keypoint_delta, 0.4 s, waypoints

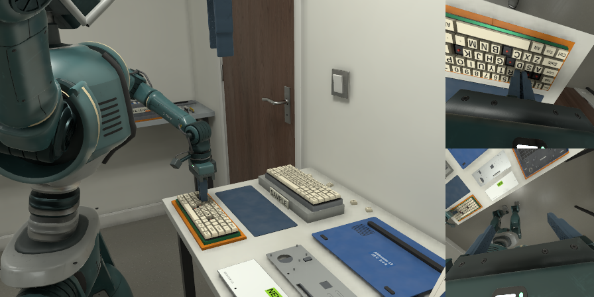R -6 49 600, 0 100 0, 10 0 -99, 110. L -94 557 1194, 0 100 0, -37 0 93, 3. Base. Camera 599, -2 32 95, 100 6 0

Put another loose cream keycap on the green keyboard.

R500499500 L499496500499500503503500495 B500500500
